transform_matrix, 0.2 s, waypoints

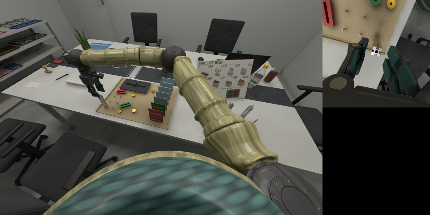R 776 240 173, 0 0 -100, -86 51 0, 42. Base. Head -15 51. Camera 124 -20 705, 61 -16 -78, -26 -97 0
matrix: -0.506 -0.862 -0.005 0.776 -0.862 0.506 -0.002 0.240 0.005 0.003 -1.000 0.173; gripper: 0.042
base: 0.000 0.000 0.000
head: -0.260 0.890

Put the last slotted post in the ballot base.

matrix: -0.506 -0.863 -0.011 0.776 -0.863 0.506 0.002 0.240 0.004 0.010 -1.000 0.153
head: -0.259 0.890
